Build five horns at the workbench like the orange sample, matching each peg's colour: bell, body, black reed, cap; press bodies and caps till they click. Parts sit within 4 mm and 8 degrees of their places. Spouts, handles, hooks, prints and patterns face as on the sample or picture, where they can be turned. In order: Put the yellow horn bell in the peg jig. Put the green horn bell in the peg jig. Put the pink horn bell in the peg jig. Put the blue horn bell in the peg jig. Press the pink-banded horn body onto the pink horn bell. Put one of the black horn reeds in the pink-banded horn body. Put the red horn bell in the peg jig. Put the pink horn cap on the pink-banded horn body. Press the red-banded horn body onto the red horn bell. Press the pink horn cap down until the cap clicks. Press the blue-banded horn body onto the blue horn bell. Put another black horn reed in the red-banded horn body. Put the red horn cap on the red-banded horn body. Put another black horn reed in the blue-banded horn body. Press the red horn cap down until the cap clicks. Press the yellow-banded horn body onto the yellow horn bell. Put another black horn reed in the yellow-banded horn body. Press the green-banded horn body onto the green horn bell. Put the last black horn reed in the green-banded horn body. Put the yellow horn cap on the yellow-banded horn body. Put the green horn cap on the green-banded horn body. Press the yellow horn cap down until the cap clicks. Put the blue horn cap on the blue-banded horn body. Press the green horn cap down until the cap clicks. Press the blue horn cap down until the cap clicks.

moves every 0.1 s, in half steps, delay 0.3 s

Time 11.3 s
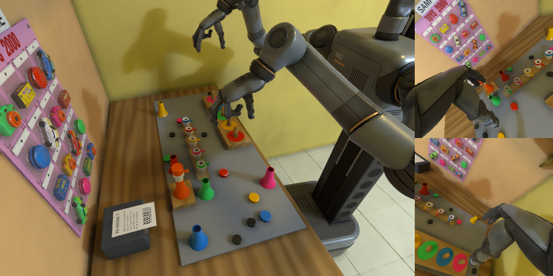C541 R498580482501600501401501483081t517498624i528595625m506596625r487540567e570591532 L515594372501600500599499516081t517502624i528405625m506404625r487460567e598579311

R414556491t500511500i499489500m500488500 L462554418t500489500i499511500m500512500
R414556491499500503500t500510500i499490500m500490500e470520455 L461554417t500490500i499510500m500510500
R417556492t500509500i500495500m500495500 L463552418t500491500i500505500m500505500
R417560492t500502500i500497500 L463552418t500498500i500503500
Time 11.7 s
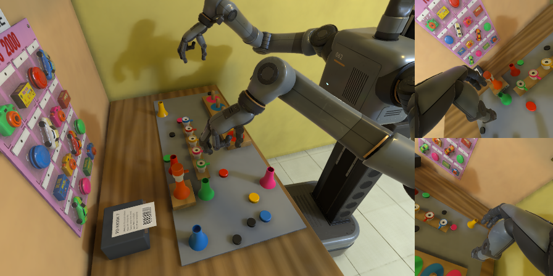C541 R479592480501600501401501483054t517510624i527581625m506581625r487540567e565592527 L507605354501600501599499516055t517490624i527419625m506419625r487460567e604583308

R418562491499500503500t501515497i499491498m500491498r500500498 L464552419t501485497i499509498m500509498r500500498
R420564490t500502500i500499500m500498500r500499500 L464550422t500498500i500501500m500502500r500500499
R424566493t500508499i500497499m500496499r500500499 L466546427t500492498i500503499m500504499
R431568493t499496501i500504501m500503501r500500501 L474536441t499504501i500496501m500496501r500500501
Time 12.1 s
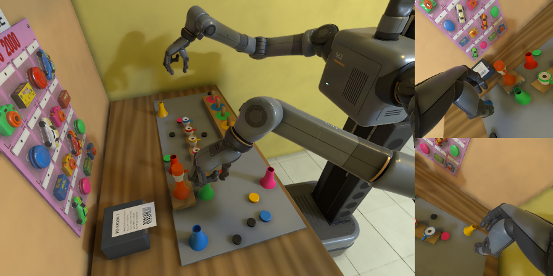C541 R461604478501600501401501483038t517518624i526573625m506574625r487540567e558594516 L498617336501600501599499516039t517482624i526427625m506426625r487460567e606586308

R442568492 L481526460
R461558494 L492512480
R480544497 Lm500499500
R493524499m500501500
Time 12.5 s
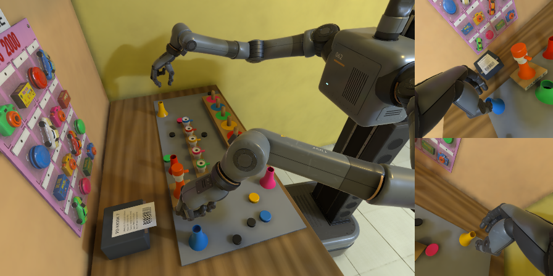C541 R445618477500600501402501483030t517524623i526570624m506570624r487540566e552593504 L492626322501600501599499516030t517476623i526430624m506429624r487460566e604589309

hold
hold
hold
hold
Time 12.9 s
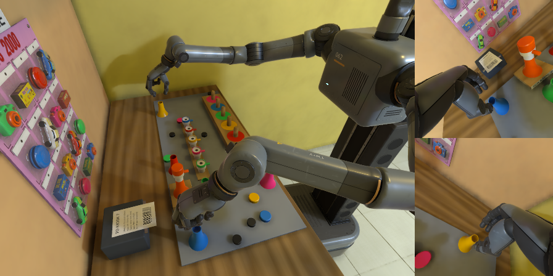C541 R441626477500600501402500483034t517521624i526572625m506572625r487540567e552594501 L491627320500600501599499516035t517479624i526428625m506427624r487460567e604589309

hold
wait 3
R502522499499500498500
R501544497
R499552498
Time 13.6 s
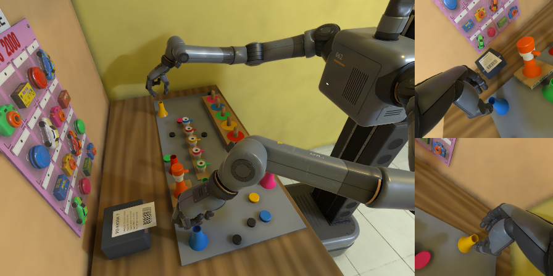C541 R441626477499600501402500483034t517521624i526572625m506572625r487540567e552594501 L491627320500600501599499516035t517479624i526428625m506427624r487460567e604589309

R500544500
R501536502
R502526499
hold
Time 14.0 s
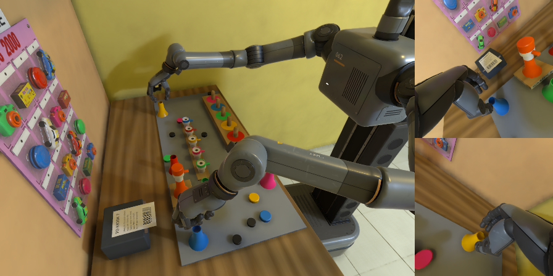C541 R441636476500600501402500483034t517521624i526572625m506573625r487540567e552597500 L491627320500600501599499516035t517479624i526428625m506427624r487460567e604589309

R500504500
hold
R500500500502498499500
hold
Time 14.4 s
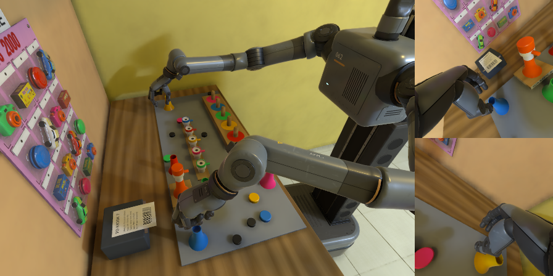C541 R441639476500600501402500482034t517521624i526572625m506573625r487540567e553599499 L491627320500600501599499516035t517479624i526428625m506427624r487460567e604589309

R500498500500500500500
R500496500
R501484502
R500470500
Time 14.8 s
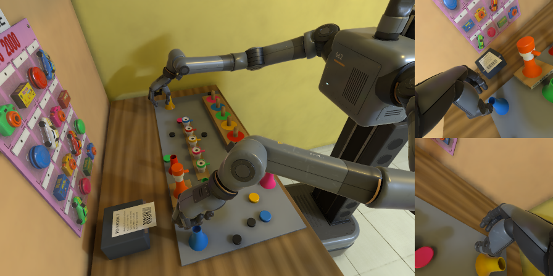C541 R441639476500600501402501482034t517521624i526572625m506572625r487540567e552598499 L491627320500600501599499516035t517479624i526428625m506427624r487460567e604589309

R500458500
R502456499
R502460499
R500470500
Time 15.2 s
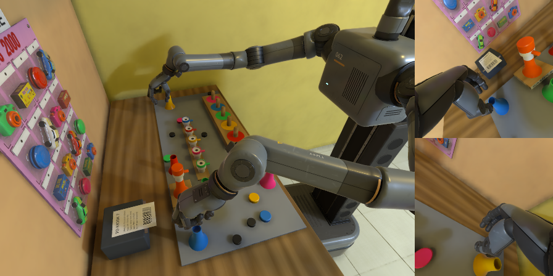C541 R441634476500600501402500482034t517521624i526572625m506573625r487540567e552596500 L491627320500600501599499516035t517479624i526428625m506427624r487460567e604589309

R498482501
hold
hold
hold
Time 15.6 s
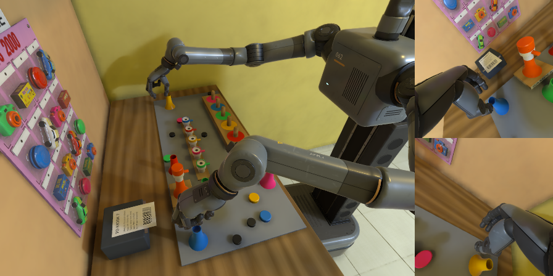C541 R441627476500600501402500482034t517521624i526572625m506572625r487540567e551594500 L491627320500600501599499516035t517479624i526428625m506427624r487460567e604589309

hold
R510492519
R520484542
R526482563
R531486572501500502500e528508562
R525502557e527508551
